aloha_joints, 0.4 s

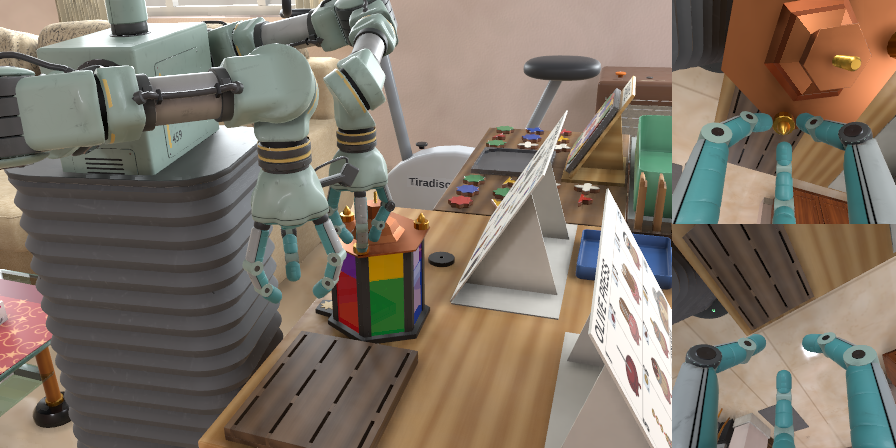R joints 125 67 -120 113 -111 105 -104, 416 -381 1020, 0 0 -100, 39 -92 0, 44, tips 0 -30 147, 26 15 147, -26 15 147. L joints 104 -4 -106 89 -101 88 108, 435 -107 956, 0 0 -100, 70 71 0, 30, tips 0 23 147, 20 -11 146, -20 -11 146. Torso joints 359. Base. Camera 664 -1075 1412, -25 88 -40, 97 24 -6
[1.815, -0.065, -1.847, 1.551, -1.765, 1.535, 1.892, 0.21, 0.000, 0.023, 0.147, 0.020, -0.011, 0.146, -0.020, -0.011, 0.146, 2.179, 1.169, -2.100, 1.972, -1.933, 1.841, -1.814, 0.31, 0.000, -0.030, 0.147, 0.026, 0.015, 0.147, -0.026, 0.015, 0.147, 0.359, 0.000, 0.000, 0.000]

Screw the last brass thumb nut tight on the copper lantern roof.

[1.754, -0.060, -1.806, 1.548, -1.850, 1.590, 2.928, 0.16, 0.000, 0.018, 0.147, 0.016, -0.009, 0.146, -0.017, -0.009, 0.146, 2.179, 1.168, -2.100, 1.972, -1.933, 1.841, -1.814, 0.31, 0.000, -0.029, 0.147, 0.026, 0.015, 0.147, -0.026, 0.015, 0.147, 0.359, 0.000, 0.000, 0.000]
